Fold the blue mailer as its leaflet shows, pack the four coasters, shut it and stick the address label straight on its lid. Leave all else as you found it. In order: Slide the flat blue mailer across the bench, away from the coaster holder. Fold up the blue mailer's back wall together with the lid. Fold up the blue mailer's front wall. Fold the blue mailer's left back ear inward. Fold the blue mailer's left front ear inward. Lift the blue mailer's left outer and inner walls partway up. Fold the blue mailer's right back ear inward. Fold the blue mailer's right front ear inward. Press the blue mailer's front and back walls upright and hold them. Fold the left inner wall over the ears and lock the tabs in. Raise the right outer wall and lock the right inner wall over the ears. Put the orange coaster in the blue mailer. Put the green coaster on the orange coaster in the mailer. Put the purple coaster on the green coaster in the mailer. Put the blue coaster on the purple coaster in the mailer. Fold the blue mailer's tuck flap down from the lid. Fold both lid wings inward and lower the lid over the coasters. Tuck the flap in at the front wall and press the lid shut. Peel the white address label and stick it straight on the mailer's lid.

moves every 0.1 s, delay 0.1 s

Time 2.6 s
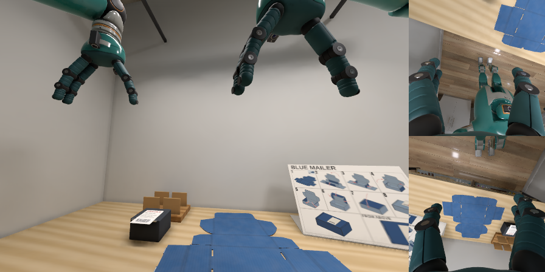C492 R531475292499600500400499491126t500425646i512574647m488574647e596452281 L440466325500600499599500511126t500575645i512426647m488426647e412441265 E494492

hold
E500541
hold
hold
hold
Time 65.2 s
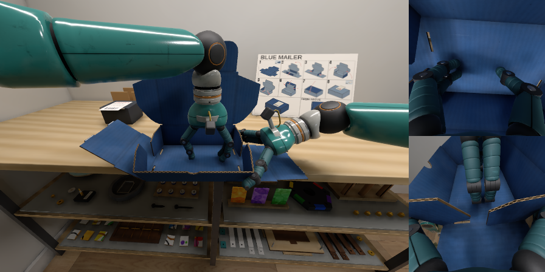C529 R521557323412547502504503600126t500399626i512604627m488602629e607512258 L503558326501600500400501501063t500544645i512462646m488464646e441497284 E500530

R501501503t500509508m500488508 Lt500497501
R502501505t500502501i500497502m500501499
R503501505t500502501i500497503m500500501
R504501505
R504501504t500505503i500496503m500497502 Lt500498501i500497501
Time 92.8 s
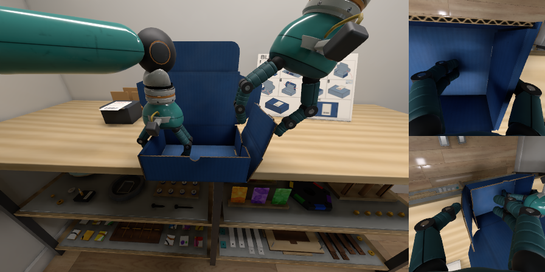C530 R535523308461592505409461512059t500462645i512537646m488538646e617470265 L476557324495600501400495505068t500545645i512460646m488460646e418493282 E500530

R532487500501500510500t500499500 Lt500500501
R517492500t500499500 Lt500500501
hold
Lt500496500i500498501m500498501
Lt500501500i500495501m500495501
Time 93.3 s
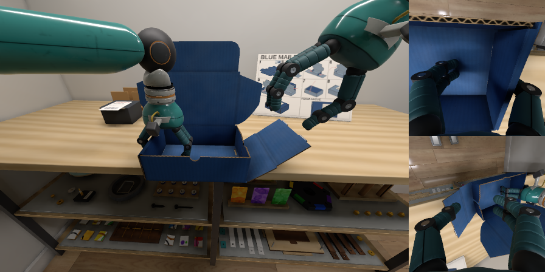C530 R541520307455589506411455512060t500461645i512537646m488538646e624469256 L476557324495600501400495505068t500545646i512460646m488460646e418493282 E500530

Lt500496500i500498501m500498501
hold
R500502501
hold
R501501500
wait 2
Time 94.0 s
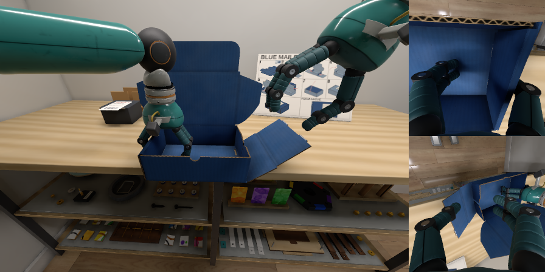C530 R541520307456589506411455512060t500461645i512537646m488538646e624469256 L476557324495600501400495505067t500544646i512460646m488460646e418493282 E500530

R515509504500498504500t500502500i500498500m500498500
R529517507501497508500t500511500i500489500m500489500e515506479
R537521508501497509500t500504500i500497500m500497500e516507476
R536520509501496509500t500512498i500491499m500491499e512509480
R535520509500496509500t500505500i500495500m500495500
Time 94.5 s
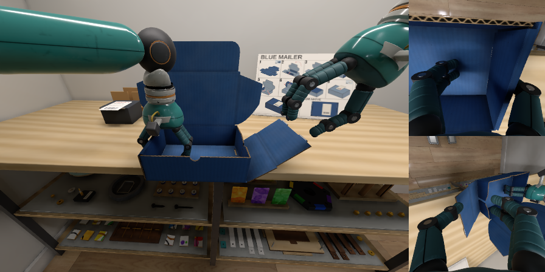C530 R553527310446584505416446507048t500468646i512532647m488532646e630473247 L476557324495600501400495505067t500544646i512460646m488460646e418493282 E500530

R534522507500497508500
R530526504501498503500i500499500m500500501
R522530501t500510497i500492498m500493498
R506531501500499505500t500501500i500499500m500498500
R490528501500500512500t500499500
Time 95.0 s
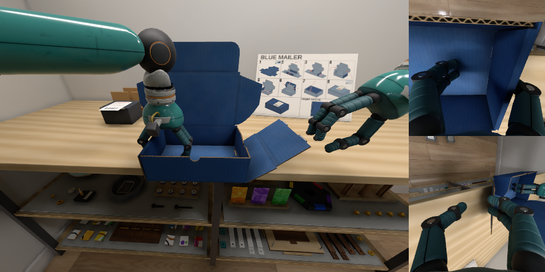C530 R567542311437578503422437503030t500478644i512524645m488525646e632481243 L476558324495600501400495505067t500544646i512460646m488460646e418493282 E500530

R478520501500500516500
R471509502501500517500t500497501e493524502
R468496504501500517500
R468486507500501515500
R467483508500500514500
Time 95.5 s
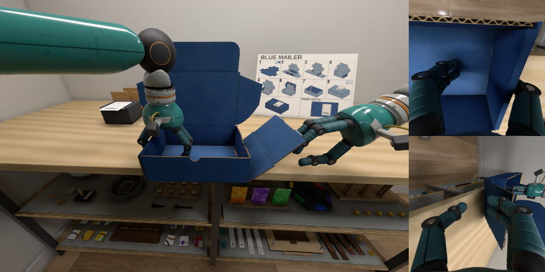C530 R552544313417556503444417503036t500473646i512526646m488526646e628494244 L476558324495600501400495505067t500544646i512460646m488460646e418493282 E500530

R466484508500500513500
R463486506500500509500
R464490504500500504500e491504512
R467495502e492501512
R474501501500500499500e492500511
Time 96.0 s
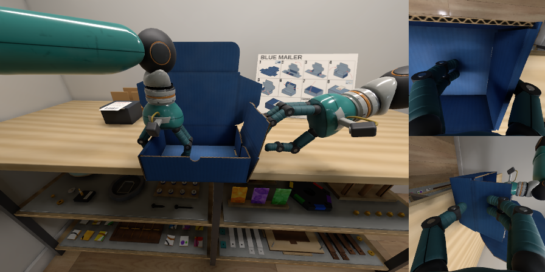C530 R533537316410544503456410502036t500473646i512526646m488525646e622499251 L476557324495600501400495505067t500544646i512460646m488460646e418493282 E500530

R480503500500500492500m500501500
R485502500500500486500
R489502500499500481500m500502501
R491503500499500478500
R493505500499500477500i500502501m500503501
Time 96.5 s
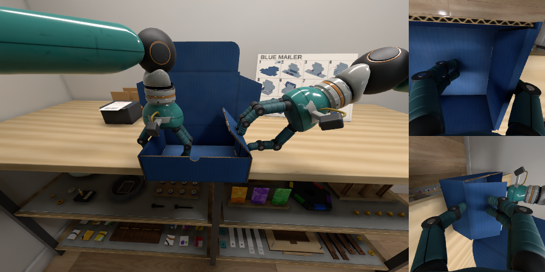C530 R526538316422562503438422503036t500473646i512525646m488525646e619488260 L476557324495600501400495505067t500544646i512460646m488460646e418493282 E500530

R494507500499500477500
R494512500499500477500
R494515500499499477500
R494514500499499477500i500499500e471482525
R495512501499500477500i500498500
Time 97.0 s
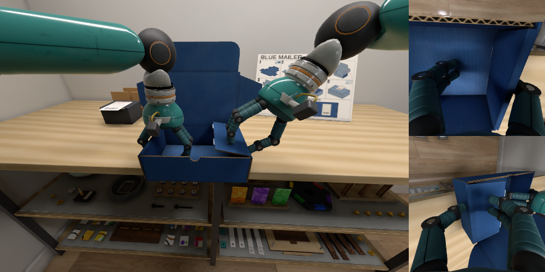C530 R524543316453588502412453503039t500472646i512528647m488528647e608477272 L476557324495600501400495505067t500544646i512460646m488460646e418493282 E500530

R496510501499500477500t500501500
R496510501499500477500i500498500m500499500
R497509501500500477500
R497510501500500476500t500502500
R498509501499500477500m500499500
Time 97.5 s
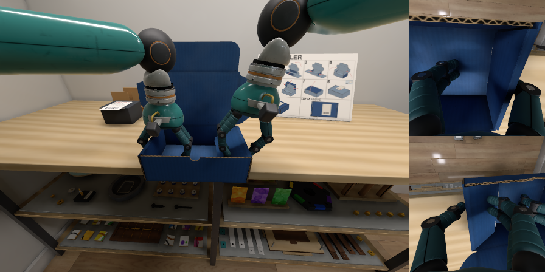C530 R522548316496600500400496504038t500472646i512527647m488527647e588471283 L476557324495600501400495505067t500544646i512460646m488460646e418493282 E500530

R498509501499500477500t500502499i500498499
R499508501500500477500t500503499
R499507500500500478500
R500505500500500486500
hold
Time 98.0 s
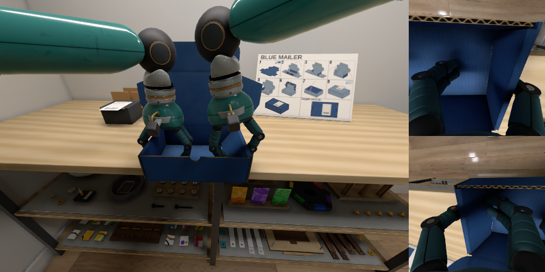C530 R522550316532595499405532504037t500471646i512525646m488526647e567470288 L476557324495600501400495505067t500544646i512460646m488460646e418493282 E500530

Ri500500501
Rt500504500
Ri500500501
R501502501t500501500m500495500
R503504501500501504500i500501500e508498499
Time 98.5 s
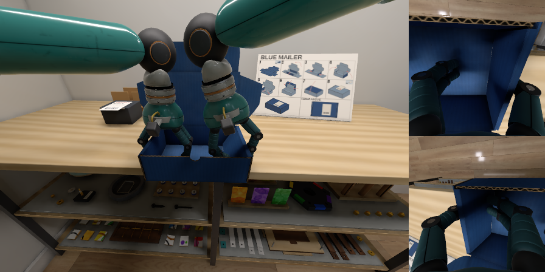C530 R522550316532595499405532504037t500472646i512526647m488526647e567470288 L476557324495600501400495505067t500544646i512460646m488460646e418493282 E500530

R505506500500501509500t500500499m500494500
R506506500500500511500t500509498i500494499m500496499
R506506500500500511500t500507499i500495499
R505504500500500511500t500506499i500495499
R504504500500500511500t500504499i500496499m500495499
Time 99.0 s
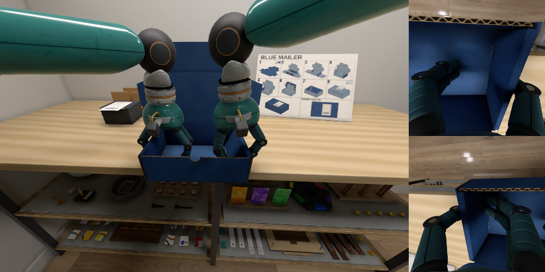C530 R524553316512599500401512504027t500478644i512523646m488522646e579471286 L476558324495600501400495505067t500544646i512460646m488460646e418493282 E500530

R504504501500500511500t500504499i500495499m500494499
R504504501499500511500t500505499i500494499m500493498
R503503500499500510500t500505499i500494499m500494498
R503502500500500509500t500506499i500494499m500493498
R504502500500500509500i500493498m500492498
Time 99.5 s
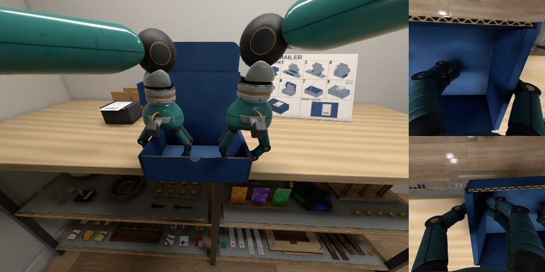C530 R525554316495600500400495504022t500481644i512520646m488520646e590474282 L476558324495600501400495505067t500544646i512460646m488460646e418493282 E500530

R503502500500500508500t500507499i500492498m500491498
R503502500500500508500t500507498i500490497m500489497
R503502500500501509500t500508498i500489497m500488497
R503502500500500509500t500508497i500488496m500487496
R503502501500500508500t500509497i500487496m500486495
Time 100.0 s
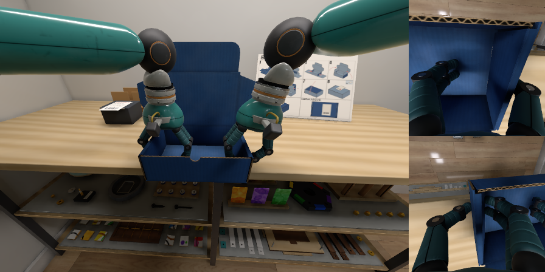C530 R526554316478598501403478504019t500484643i512520646m488520647e599477278 L476558324495600501400495505067t500544646i512460646m488460646e418493282 E500530

R503502500500500508500t500509497i500486495m500485494
R503502500500500508500
R502502501500500506500t500509497i500485494m500484494
Rt500510497i500484494m500483493
hold
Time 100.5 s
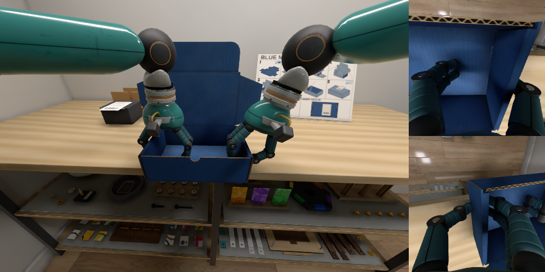C530 R526554316469595502405469504017t500486643i512519646m488519647e603479275 L476558324495600501400495505067t500544646i512460646m488460646e418493282 E500530

Rt500510497i500483494m500482493
Rt500512496i500483493m500482493
Rt500513495
Rt500514494i500484493m500483493
Rt500515494i500485494
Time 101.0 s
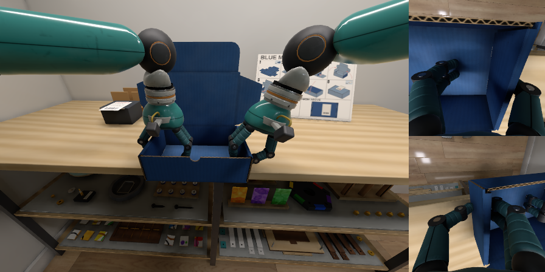C530 R526554316469595502405469504009t500488642i512513645m488513645e603479275 L476558324495600501400495505067t500544646i512460646m488460646e418493282 E500530

hold
R499500500500500502500t500516494i500487495m500487495
R499500500500500506500
R500500500500500509500e510503493
R500500501500500510500t500515493i500487494m500486493
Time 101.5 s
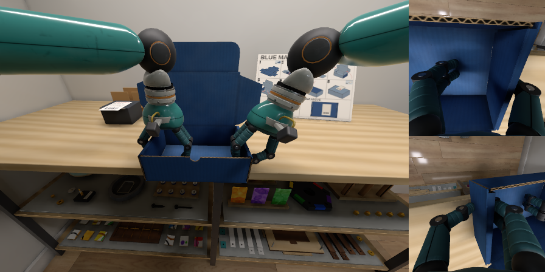C530 R527554316463593502407463504005t500490643i512511645m488511645e606480273 L476558324495600501400495505067t500544646i512460646m488460646e418493282 E500530

R499499501500500508500
R499499501500500505500
hold
Ri500485493
hold
Rt500510496i500488495m500489495 L499497499t500499500i500496501m500496501
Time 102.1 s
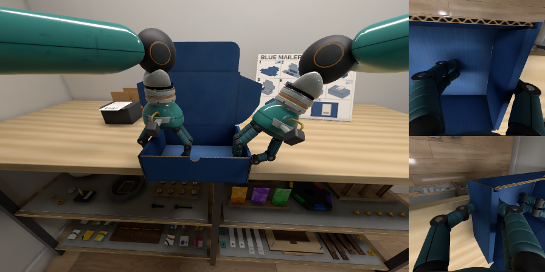C530 R527554316457590502410457504005t500490642i512511645m488511645e608481271 L476558324495600501400495505067t500544646i512460646m488460646e418493282 E500530

Rt500507498i500491496m500491496 L498475499t500507501i500489501m500489501
Rt500505499i500492496m500493497 L501454500500500500500t500513500i500481500m500483500
Rt500503500i500493497 L508447501500500497500t500520499i500480499m500480499
Rt500503499i500494497m500494497 L518456502499500493500
Rt500502499i500495497m500494497 L532467505499500488500t500511499
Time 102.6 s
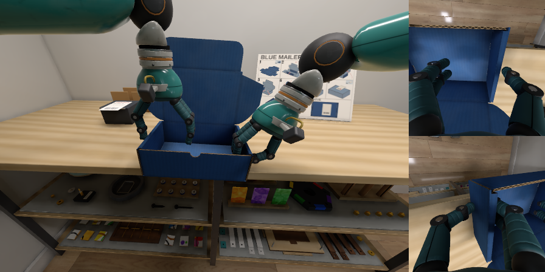C530 R527553316456590502410456504006t500489643i512511645m488512646e608481271 L480537324499600501400499505105t500562646i512439647m488439647e418484284 E500530

L544478508499500484500i500497500m500497500
Rt500501500i500496498m500495498 L549488511501500484500
L547501515503500486500t500499500
L541518518504500490500t500499500e525510503
L530528516504500494500
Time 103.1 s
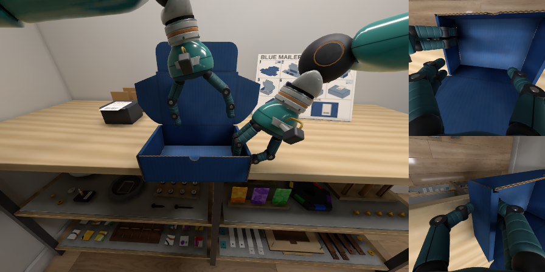C530 R527554316456590502410456504007t500488643i512512645m488512646e608481271 L506535331525597504403525506112t500565645i512436647m488436647e430486286 E500530

Rt500501500 L515527509
L503520503
L499510500501500500500
hold
hold
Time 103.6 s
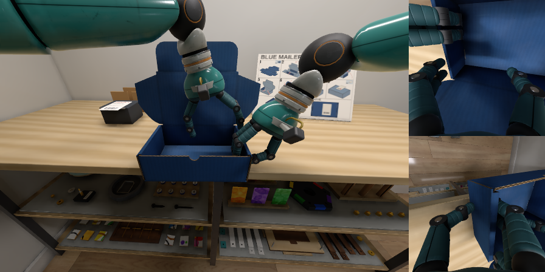C530 R527553316456590502410456504007t500488643i512512645m488512646e608481271 L508542333526596506404526507112t500565645i512436647m488436647e433490286 E500530

hold
hold
R500501499 L499501500
hold
R500500499
hold
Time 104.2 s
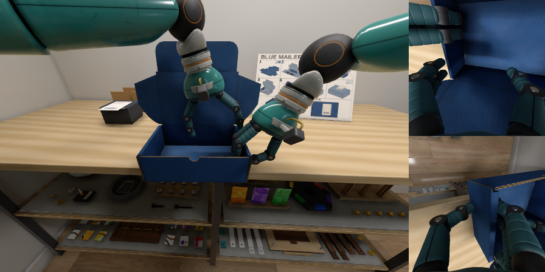C530 R527554316456590502410456504007t500488643i512512645m488512646e608481271 L508542333526596506404526506112t500565645i512436647m488436647e433490286 E500530

hold
hold
L497506500500499500500
L495512500500498500500
L494516500
L496515501500499500500
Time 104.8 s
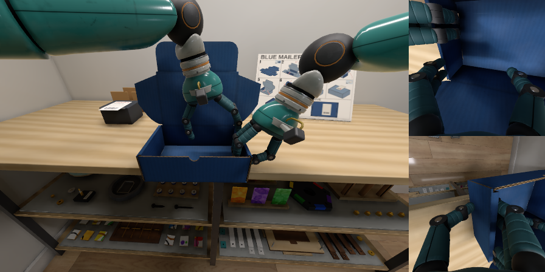C530 R527554316457590502410456504007t500488644i512512645m488512646e608481271 L506545333526596506404526505113t500565645i512435646m488436647e431492285 E500530

L495518501i500503501
R499501500 L495521500i500506502
Rt500504500m500495498 L495519500i500511503m500508502
Ri500497499m500496498 Li500516505m500513504
Rt500504499 Li500520506m500517505
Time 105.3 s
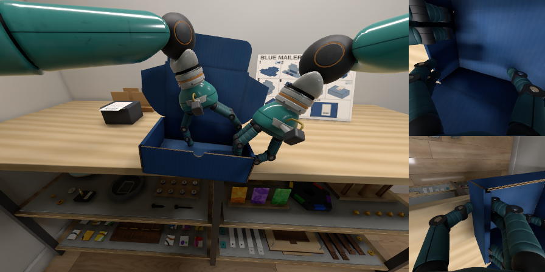C529 R527554316457590502410456504007t500487644i512510645m488510645e608481271 L505549333531595506405531505125t500565645i512423642m488424643e429495284 E500530

Li500523507m500520505
L497512500i500526507m500522505
L496515500i500528507m500524505
L495518500i500529507m500524505
L494521500i500531507m500525506
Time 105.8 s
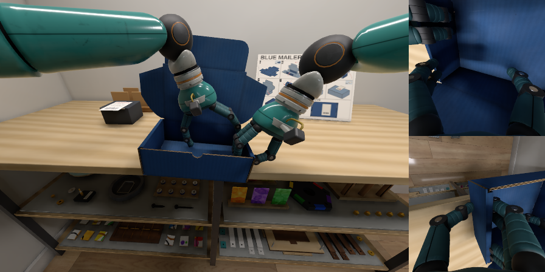C529 R527554316457590502410456504007t500487644i512511645m488511645e608481271 L505549334533594506406532505120t500565645i512424642m488433645e428496284 E500530

L496521500i500537508m500502501
Lt500501501i500522508m500493500
Lt500498502i500519507m500493499
Lt500495502i500521507m500499500
Lt500496501
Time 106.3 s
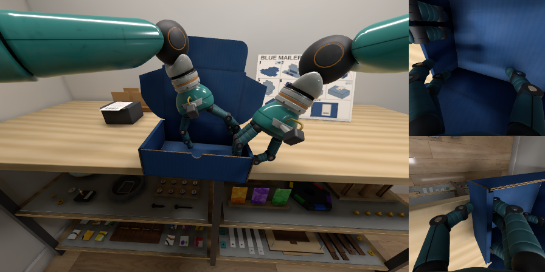C529 R527554316457590502410457504007t500487644i512511645m488511645e609481271 L504550334534594506406533505113t500560647i512418640m488442648e428496283 E500530

Rt500506498i500495498m500494497 L501516499i500523508
Rt500512496i500490496m500489495 L504507499t500501500i500522508m500498500
Rt500515493i500487494m500486493 L507497499t500506499i500518508m500493499
Rt500515493 L508488499t500509498i500515506m500490498
Ri500487494 L504481499i500513505
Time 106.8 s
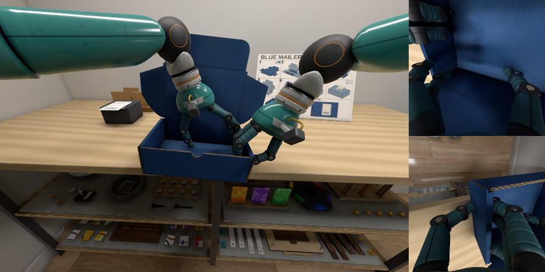C530 R527554316456590502410456504005t500489643i512511645m488510645e608481271 L505548333530595505405530505113t500562647i512423643m488440648e429494284 E500530

Rm500485494 L498477500i500510503
Ri500486494 L493476500i500503501
L491478500i500500501
R501502501 L488478499499500501500i500499500
R502502512500501500500 L475477497497500503500i500499500
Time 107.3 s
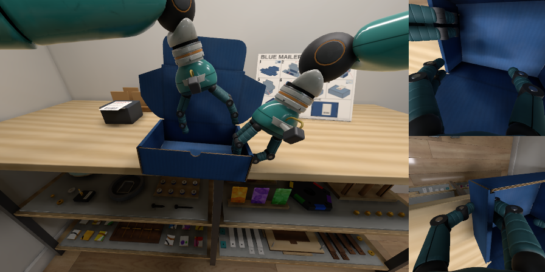C530 R526553316456590502410456504005t500489643i512511645m488510646e608481271 L503536333526596507403526504117t500568646i512434647m488434646e427487286 E500530

R504501523500503500500 L460476494494500504500e475482498
R504501528500504501500 L451480493495500504500
R504501529500504501500 L448485492496500503500
R504502529499504500500 L447490491498500502500
R505501527500504500500 L446492492499500502500
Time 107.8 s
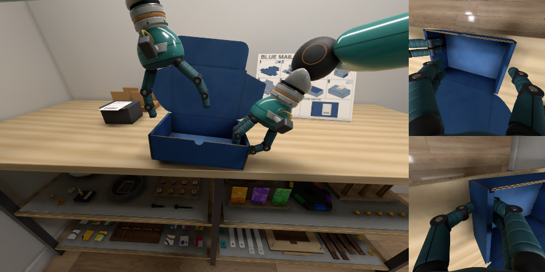C530 R529553330457590504411456510005t500489643i512510645m488510646e603483274 L477524329520598500402520502117t500568646i512433647m488434646e409481282 E500530

R503501517 L445494493
L447493493499500501500
L447493492499500502500
L451494492
L469497496500500501500
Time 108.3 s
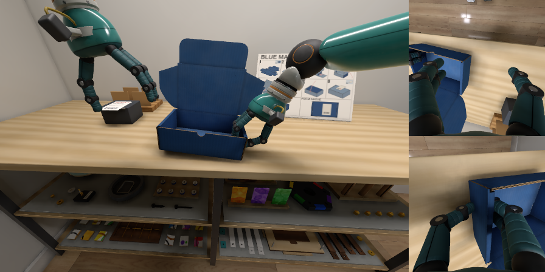C530 R530553335457590506411456512005t500489643i512511645m488510646e601484275 L448520325518598500402518502117t500568646i512433647m488434646e390478270 E500530

L489500499
hold
hold
hold
hold
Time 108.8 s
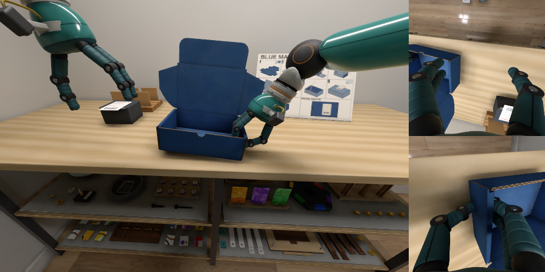C530 R530554335457590506411456511005t500489643i512511645m488510646e601484275 L445519325517598500402517502117t500568646i512433647m488434646e389477269 E500530

Rt500507497i500493497m500492497 L483502497499489500500t500491500i500507500m500509500e489495490
Rt500501500i500499500m500499500 L467503494498477501500t500488500i500511500m500513500
Rt500498500i500501500m500501500 L458503492497472501500t500489500i500511500m500512500
Rt500497500i500503500m500503500 L459504492497472501500t500493499i500510499m500512500
Rt500496500i500503499m500503499 L460503493497472501500t500496500i500511500m500513500
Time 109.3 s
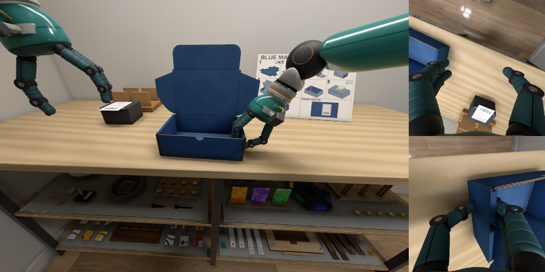C530 R530554335457590506411456512009t500487644i512513646m488513647e601484275 L429521322515599503407515466093t500556646i512445647m488447646e379475260 E500530

Rt500491501i500508500m500509500 L460503493497472501500t500496500i500511500m500512500
Rt500489501i500509500m500510500 L460503493497472501500t500494500i500512500m500512500
R500497500t500493501i500507501m500508500 L459503493498472501500t500492500i500512500m500512500
R500483500t500497501i500504501m500504500 L460503493498473501500t500491500i500512500m500512500
R501466500e506479501 L460503493497473501500t500491500i500512500m500512500
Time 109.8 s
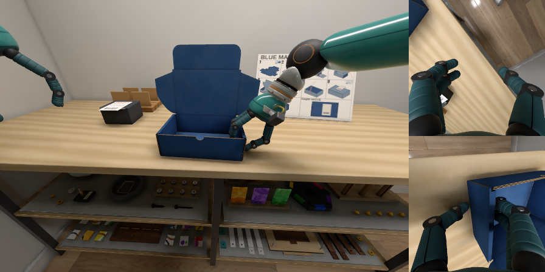C530 R530549335456590506411456511029t500476645i512522646m488523646e602482275 L405522318511599506441511420064t500546646i512464647m488466647e370472248 E500530

R504459499 L460503494497473501500t500491500i500512500m500512500
R506461498499500498500 L460504494497472501500t500491500i500512500m500505500
R502464501499497493500 L460503493498472501500t500488500i500505500m500505500
R495469504499494487500 L460503493498473501500t500488500i500505500m500503500
R489474505499492482500t500499500 L459503494497473501500t500488500
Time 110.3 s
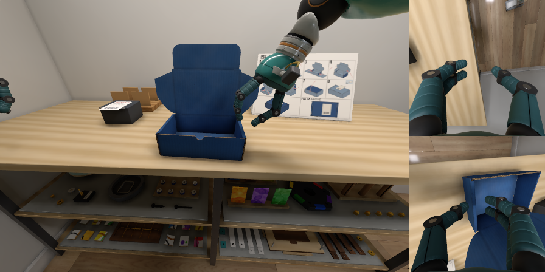C530 R530529335468595503405468507029t500476645i512522647m488523646e600469277 L383523315506600506488506401037t500530646i512475647m488476646e366468239 E500530

R487478506499492481500 L459504494497472501500t500495499i500507499m500505499e497492491
R491486504499495488500 L460504493497472501500t500497500i500501500m500501500
R497495501500498495500 L460502493498473501500t500494498i500504499m500504499
L461503493498473501500t500498500i500498500m500499500
L463502494498474501500
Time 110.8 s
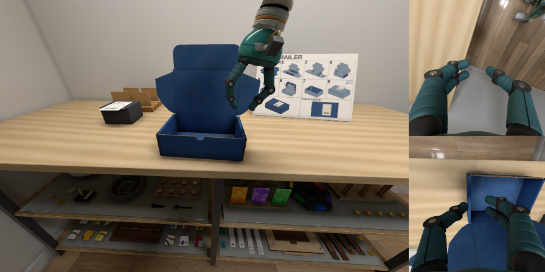C530 R528524336483599500401483501030t500476645i512522647m488523646e589463282 L361525311502600504539502408027t500523645i512479646m488479646e365465235 E500530

L477502496498484501500m500498501
L492501499
hold
hold
L500500500500500500500
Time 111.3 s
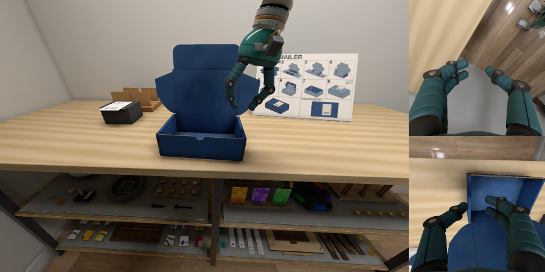C530 R528524336483599501402483501030t500476645i512522647m488523646e589463282 L357525310501600502548501412030t500524645i512477646m488477647e365466235 E500530

hold
B500501499
L501500500 B501503496
B502507491
B502510487
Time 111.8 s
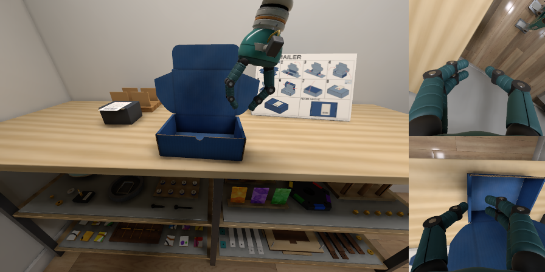C530 R528524336483598501402483501030t500476645i512522647m488523646e589463283 L357525310501600502548502412030t500524645i512477646m488477647e365466234 E500530

B503514482
B504517478
B505520474
B506523470
B507526466
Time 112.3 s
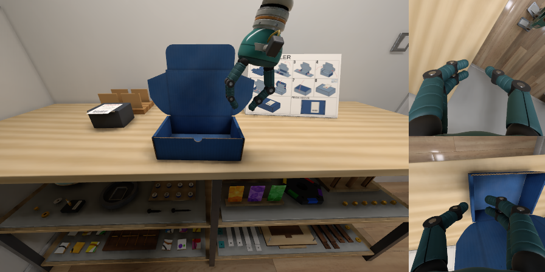C530 R528524336483598501402483501030t500476645i512522647m488523646e589463282 L357525310501600502548501412030t500524645i512477646m488477647e365466235 E500530

B507528463
B507531460
B508533457
B509535455
B510536452
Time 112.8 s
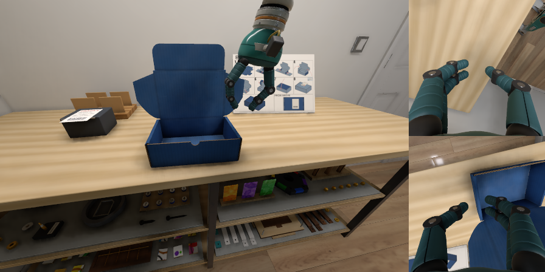C530 R528524336483598501402483501030t500476645i512522647m488523646e590463283 L357525310501600502548501412030t500524645i512477646m488477647e366466232 E500530

B510537451
B510538450
B510538450
B511539449
B511539449
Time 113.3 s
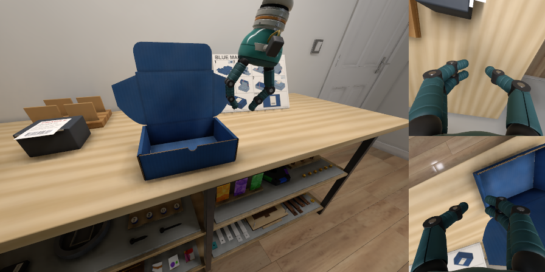C530 R528524336483598501402483501030t500476645i512522647m488523646e589463282 L357525310501600502548501412030t500524645i512477646m488477647e365466235 E500530

B510538450
B510537450
B510536452
B509536453
B508534456
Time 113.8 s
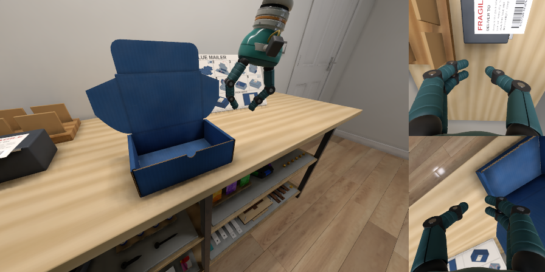C530 R528524336483598501402483501030t500476645i512522647m488523646e589463282 L357525310501600502548501412030t500524645i512477646m488477647e365466235 E500530

B508532458
B508530461
B507527464
B506524468
B506522472
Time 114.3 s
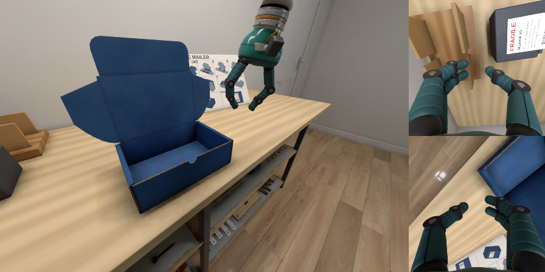C530 R528524336483598501402483501030t500476645i512522647m488523646e590463283 L357526310502600502548501412030t500524645i512477646m488477647e366466233 E500530

B505519476
B504516479
B502512483
B502509488
B501505493
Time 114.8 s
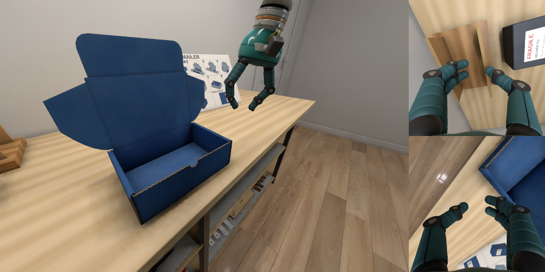C530 R528524336483598501402483501030t500476645i512522647m488523646e589463282 L357525310502600502548501412030t500524645i512477646m488477647e365466235 E500530

hold
hold
hold
hold
hold
